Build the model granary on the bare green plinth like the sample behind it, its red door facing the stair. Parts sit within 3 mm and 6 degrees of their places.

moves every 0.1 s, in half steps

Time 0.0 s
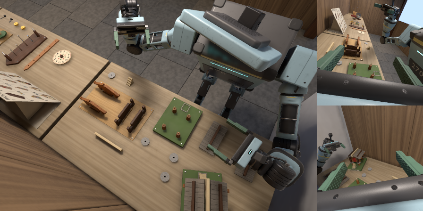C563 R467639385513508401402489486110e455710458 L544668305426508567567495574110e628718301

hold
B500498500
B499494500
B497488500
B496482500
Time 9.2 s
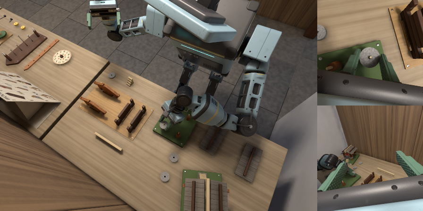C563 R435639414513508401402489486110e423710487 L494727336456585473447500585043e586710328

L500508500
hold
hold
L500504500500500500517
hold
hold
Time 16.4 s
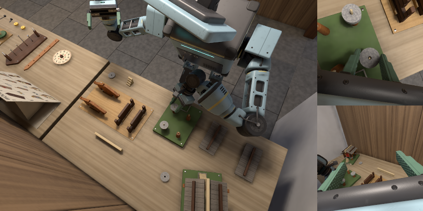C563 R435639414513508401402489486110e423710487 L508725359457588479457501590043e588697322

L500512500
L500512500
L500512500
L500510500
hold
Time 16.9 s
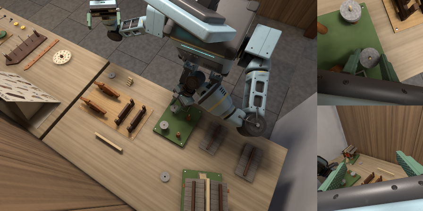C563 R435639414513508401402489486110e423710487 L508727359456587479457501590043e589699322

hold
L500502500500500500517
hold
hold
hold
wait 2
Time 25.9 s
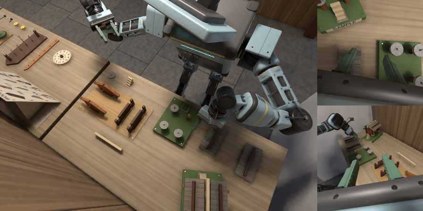C563 R440657412552532421419491443052e423710485 L539710317465585461425499566060e627688322

R511544500517468511500 L594474461497486500500
R510544501516466512500 L592474463500486500500e592470537
R508544500513466512500 L592474463500486500500
R508542500513468512500 L592470463500488500500
R508542500513468515500 L591466464500488500500
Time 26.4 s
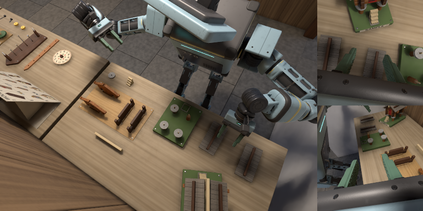C563 R443669412568548445441492420052e421706485 L564703306470585456417500556060e652681332

R507542501513466515500e488458513 L588462464499488499500
R507544501510466515500e488446522 L571462471497490500500
R506542500509466517500e488436524 L552464480499492501500
R506542500509468517500e488428519 L527478489500494500500
R503542500508468518500e489450500 L508492494
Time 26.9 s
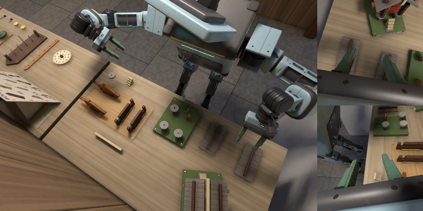C563 R444680413572564473470494405052e417691489 L578695301473584453413500550060e664675342

R503544500506468517500e489486473
R503542500505466518500e489500462
R503544500503466520500e490498464
R503542500502468518500e492496468
R501542499502468518500e493496472
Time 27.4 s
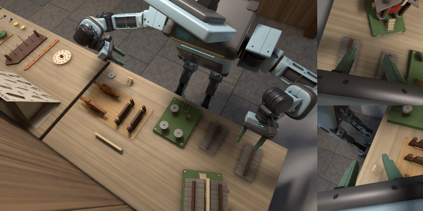C563 R445692413565576498502495400052e415689481 L578695301473584453413500550060e663676342

R501542499501468520500e493492472
R501542499498466520500e495492476
R501544499498466520500e495490479
R500544497496468519500e495488485
R500544497495468517500e497488486
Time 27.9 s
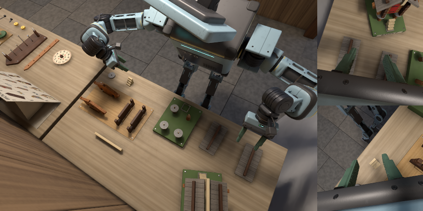C563 R445704412548586514533497406052e413687475 L578695301473584453413500550060e663676342

R498544496495466517500e497490486
R500544494492466517500e498492485
R500546494492468517500e498494490
R501546496489468517500e500498492
R501546496488468516500e500506497
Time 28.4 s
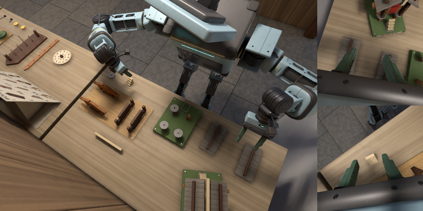C563 R445716411528594520561499421052e413685472 L578695301473584453413500550060e663675342

R500548494488468516500
R500548494489468515500
R501546496489470512500
R500528497490482507500
R500510500497494503500
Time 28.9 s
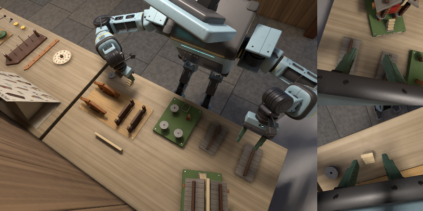C563 R445727410513598516578500437052e413688472 L578694301473584453413500550060e663676342

hold
R500498500500500500500 L500500500
R499500499
R493502502
R487510505499502501500
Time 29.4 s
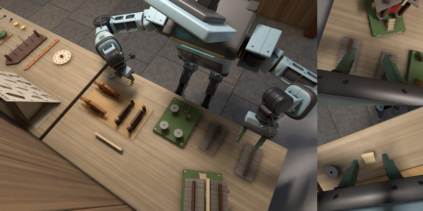C563 R444727410513598516578500437052e413688472 L578694301473584453413500550060e663676342

R492528506
R502546507500502500500
R506550505
R506544505
R504532504
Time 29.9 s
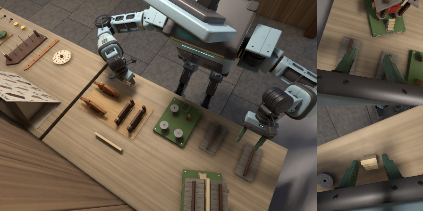C563 R444738411513598516577500436052e414690476 L578694301473584453413500550060e663676342

R503520503
hold
hold
R499500499500500500468
hold
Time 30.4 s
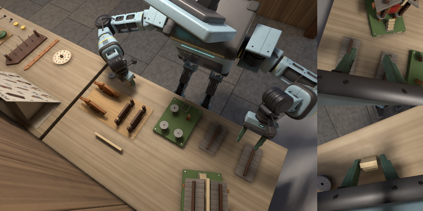C563 R444740411513598516577500436037e414691476 L578694301473584453413500550060e663676342

R500500500
hold
hold
hold
R501480501500504500500
R506460503500510500500
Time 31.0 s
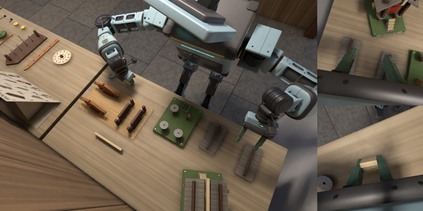C563 R444737412513598515576500435030e414691476 L578694301473584453413500550060e663676342

R516462504500520500500
R527474503500532500500
R535480500500538500500
R539484496501538499500
R541488492501536499500e497498489
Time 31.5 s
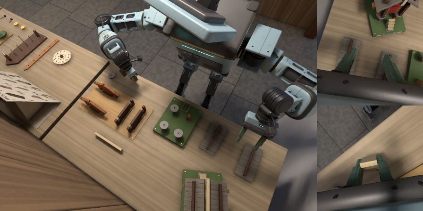C563 R453731411517598511553500415030e414689476 L578694301473584453413500550060e663676342

R539490487500538500500
R541490486500538500500
R541492486501538499500
R539492485500538500500
R540494483500538500500
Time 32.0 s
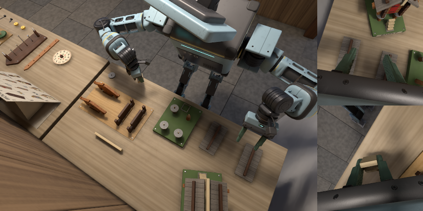C563 R464728407520598504520500402030e413690470 L578694301473584453413500550060e663676342

R540494483500538500500
R540494483499538499500
R538494483499536499500
R536496482501538499500
R538496480501538499500
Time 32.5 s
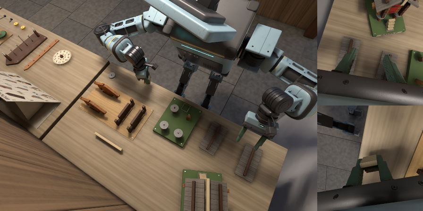C563 R474727403521598497485500401030e414694461 L578694301473584453413500550060e663676342

R538496480500538500500
R538496480500538500500
R538498480500538500500e508508453
R536498479500538500500e508504450
R535496478500538500500
